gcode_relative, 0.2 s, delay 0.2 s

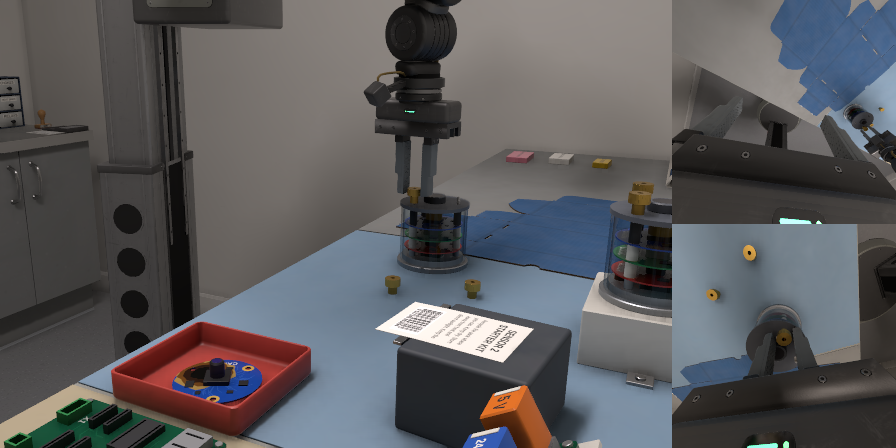R 462 -355 940, 0 0 -100, -92 39 0, 26. L 627 90 1248, 0 0 -100, 0 -100 0, 110. Base. Camera 515 -1281 1130, -17 95 -26, 98 18 1

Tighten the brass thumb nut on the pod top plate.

T1 G91 G1 X0.0 Y0.2 Z-0.3 A0.1 B0.0 C25.4 S25.8
